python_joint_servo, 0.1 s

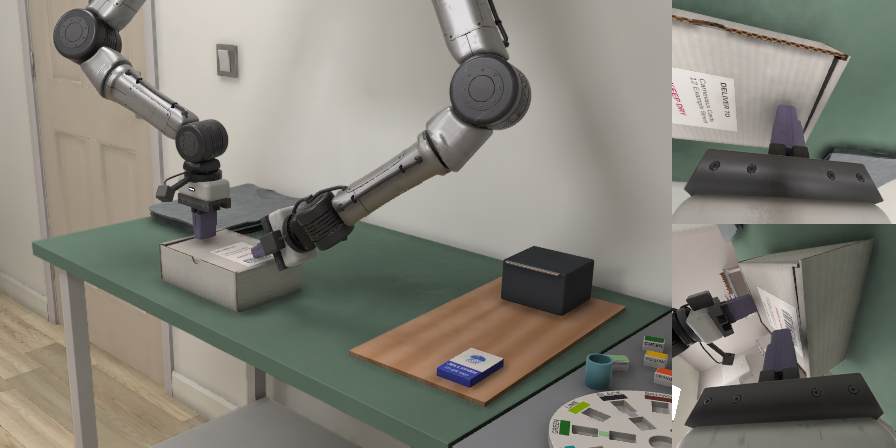R joints -2 36 -111 87 -114 -24 22, -106 -61 894, 0 87 -49, 0 -49 -87, 0. L joints -39 27 -62 103 -25 -64 75, -105 110 892, 0 1 -100, 0 100 1, 0. Torso joints 653. Base. Camera -997 -1097 1339, 69 67 -28, 70 -72 1
right.servo_j([-0.040, 0.621, -1.933, 1.513, -1.992, -0.422, 0.382])
right.gripper.move(0.000)
left.servo_j([-0.677, 0.479, -1.082, 1.799, -0.443, -1.125, 1.311])
left.gripper.move(0.000)
torso.move(0.653)
base.move(0.000, 0.000, 0.000)

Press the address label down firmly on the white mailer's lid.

right.servo_j([-0.048, 0.614, -1.919, 1.499, -1.977, -0.408, 0.364])
left.servo_j([-0.671, 0.473, -1.080, 1.778, -0.441, -1.110, 1.313])
